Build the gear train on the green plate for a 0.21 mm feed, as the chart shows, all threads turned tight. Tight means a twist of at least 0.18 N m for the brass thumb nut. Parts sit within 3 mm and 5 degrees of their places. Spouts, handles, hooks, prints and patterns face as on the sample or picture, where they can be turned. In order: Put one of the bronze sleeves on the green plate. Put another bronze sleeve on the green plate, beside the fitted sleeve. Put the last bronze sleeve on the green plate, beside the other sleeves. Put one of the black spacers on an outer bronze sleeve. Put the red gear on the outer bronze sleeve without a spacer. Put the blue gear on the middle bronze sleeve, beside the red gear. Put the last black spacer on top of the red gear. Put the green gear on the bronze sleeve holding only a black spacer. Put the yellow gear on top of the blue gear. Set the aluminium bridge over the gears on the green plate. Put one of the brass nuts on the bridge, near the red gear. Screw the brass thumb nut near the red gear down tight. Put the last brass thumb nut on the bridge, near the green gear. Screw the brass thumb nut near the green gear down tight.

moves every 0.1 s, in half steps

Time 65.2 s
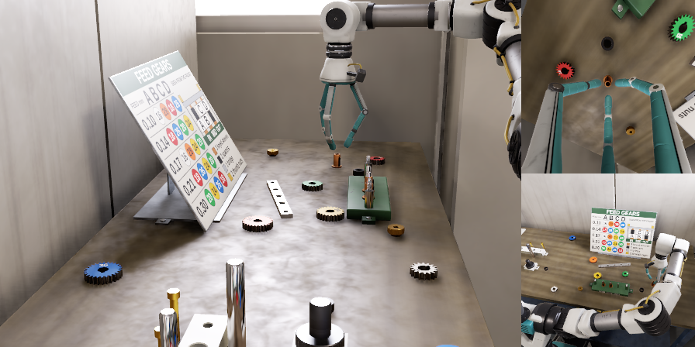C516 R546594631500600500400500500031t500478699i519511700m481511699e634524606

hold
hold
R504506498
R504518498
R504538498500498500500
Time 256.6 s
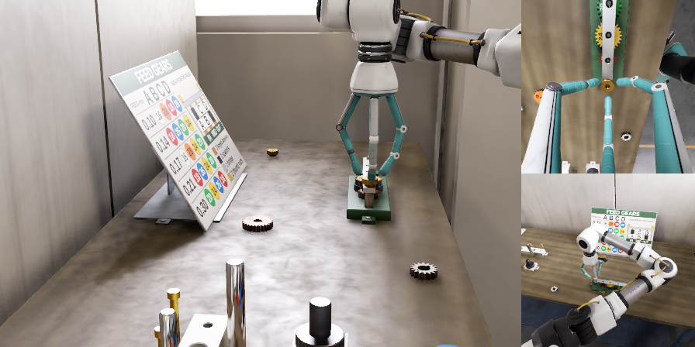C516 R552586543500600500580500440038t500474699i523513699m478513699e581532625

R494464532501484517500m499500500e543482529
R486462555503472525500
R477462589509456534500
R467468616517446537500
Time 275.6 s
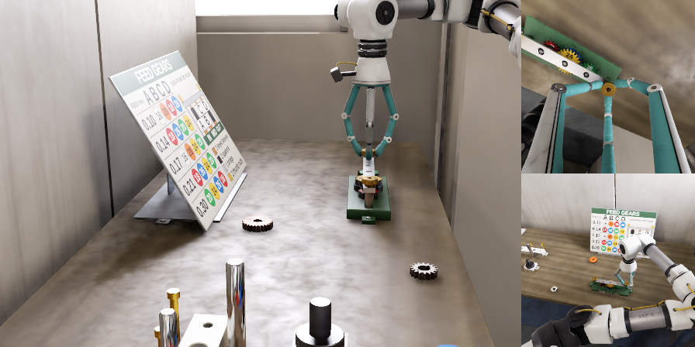C516 R559590591500600500527500596023t500482699i516509699m485509699e632516642

R502498501500644500500e504472493
R502498501500644500500i486492495
R502498501500642500500
R502498501500642500500e504470490
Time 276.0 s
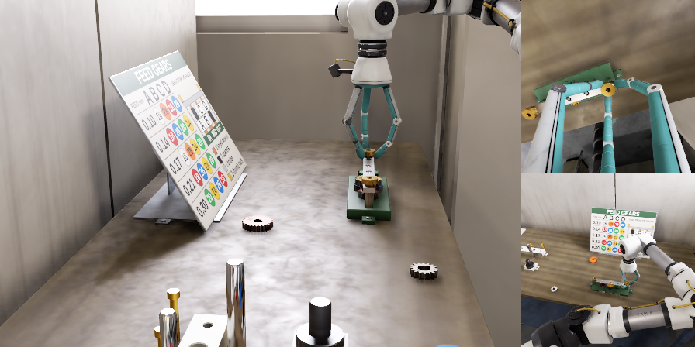C516 R559590591500600500590500544023t500482699i516509699m484509699e633510641

R503498499500642500500
R503498499500642500500
R504496500500642500500e501462487
R504498500500642500500
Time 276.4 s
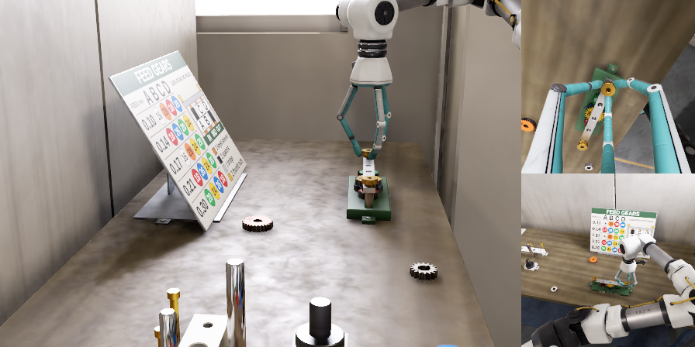C516 R559590591500600500592500462023t500482699i516509699m484509699e633503639

R504498500500642500500
R504498500500642500500e500458481
R504498500500642500500
R504498500498644499500
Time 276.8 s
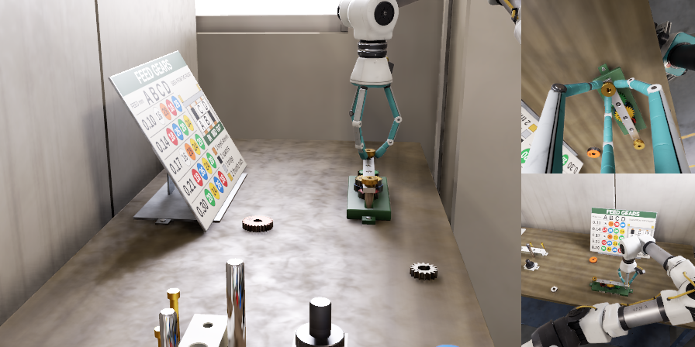C516 R558590591500600500533500406023t500483699i516510699m484509699e634496635

R504498500498642499500e497450475
R504496498498642499500
R504498498500642500500e494448468
R504498498500636500500
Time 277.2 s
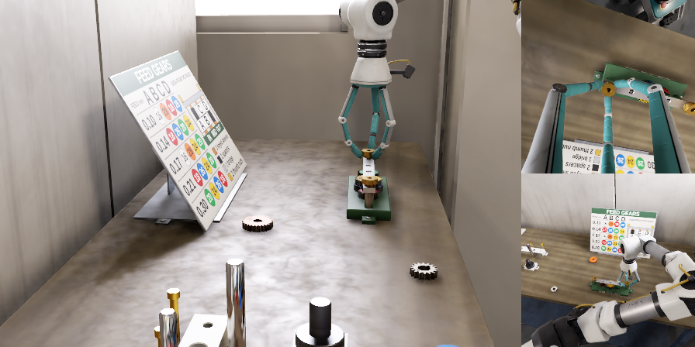C516 R559590591500600500451500413023t500483699i516510699m484509699e634486630

R504498498500596500500
R503496499500550500500
Rt500511497i487490495m514491495
hold
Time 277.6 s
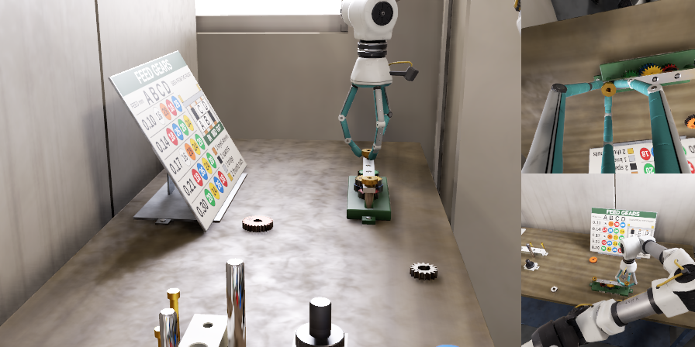C516 R559590591500600500426500433023t500483699i517510699m484509699e633480626

hold
R503498499500498500500t500509497i490493496m510493496
R503498499500494500500t500503499i496498499m503498499
R504498498500484500500t500499500i500501500m499500500
R504496498500470500500t500499500i501500500m499501500
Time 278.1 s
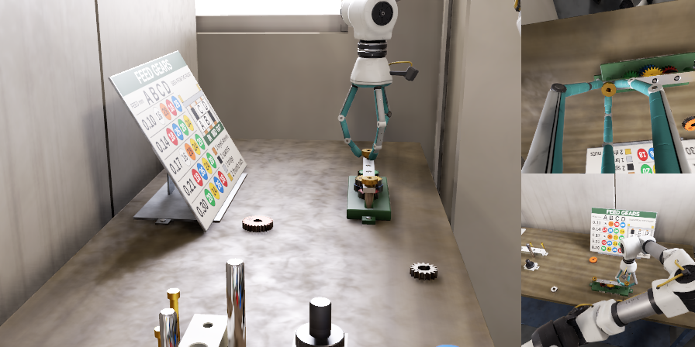C516 R559590591500600500430500429026t500482699i517511700m483510699e633481626

R504498498500432500500t500498500i502500500m499501500e499540528
R501498498500396500500t500498500i503500500m499501500
R501498498500368500500t500495500i504502500m496502500
R500498500500358500500t500495500m496502500
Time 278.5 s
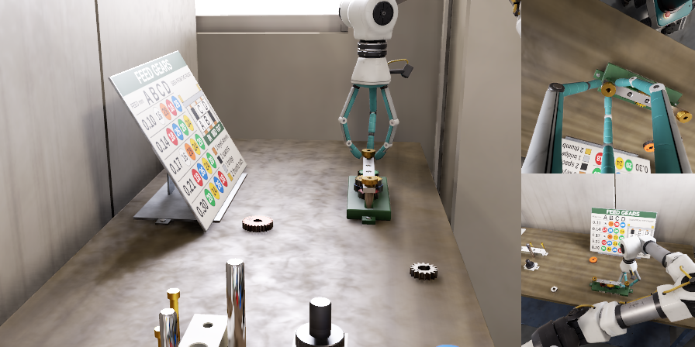C516 R559590591500600500483500402034t500477699i521512700m480512699e634488631

R503498499500356500500m497501500e498562534
R503498499502356501500
R503498499502356501500
R502496497502356501500e495554523
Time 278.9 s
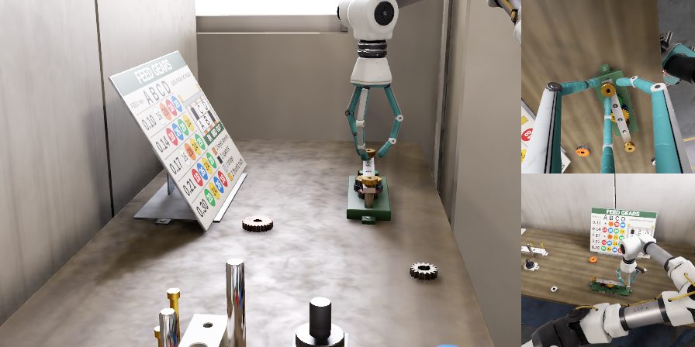C516 R559590591500600500563500423037t500475699i522512700m478512699e634497636

R502496497500356500500
R501498498500356500500
R503498499500356500500e495546516
R501498498500356500500
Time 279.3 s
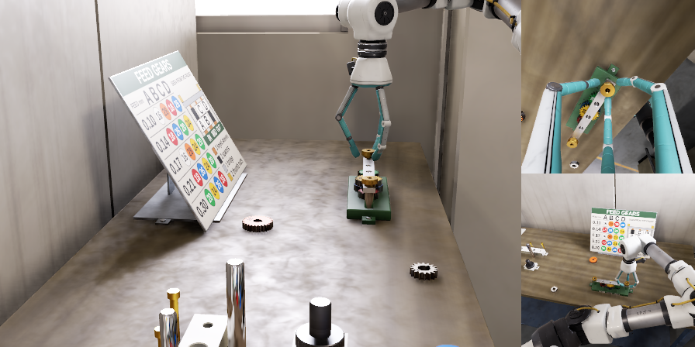C516 R559590591500600500600500497037t500475699i522513700m478512699e633505639

R501496498500356500500
R501498498502356501500e493538512
R502498497502356501500
R504498498502356501500
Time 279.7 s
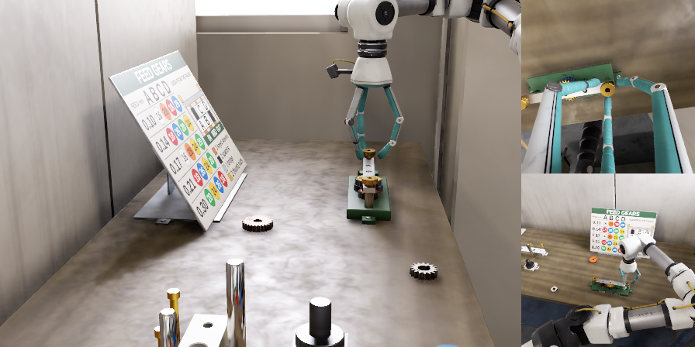C516 R559590591500600500568500574037t500475699i522513700m478512699e632512641

R503498499500354500500e496532507
R503498499500354500500
R501498498500356500500e497534508
R503496499500356500500
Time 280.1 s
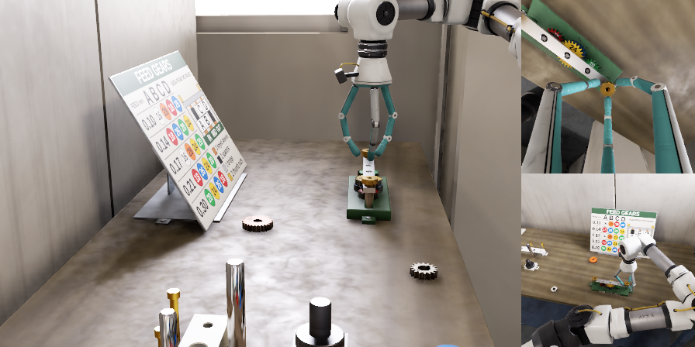C516 R559590591500600500488500599037t500475699i522513700m478512699e632517642

R502496497500356500500e494532506
R501498498500356500500
R501498498500356500500
R501498498500356500500e497524505
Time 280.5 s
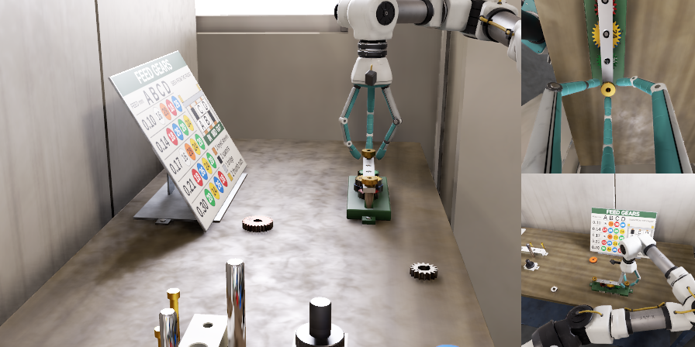C516 R559590591500600500417500556037t500475699i522513700m478512699e631521643

R503498499502356501500
R501498498502364501500e495526504
R503498499500404500500
R501496498500448500500
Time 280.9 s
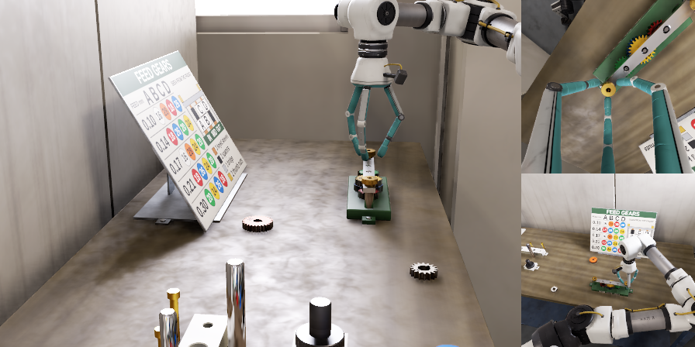C516 R559590591500600500401500488037t500475699i522513700m478512699e631525644

hold
hold
hold
R504498498500504500500t500503500i497499500m503499500
R504498498500506500500t500505500i495498500m505498500
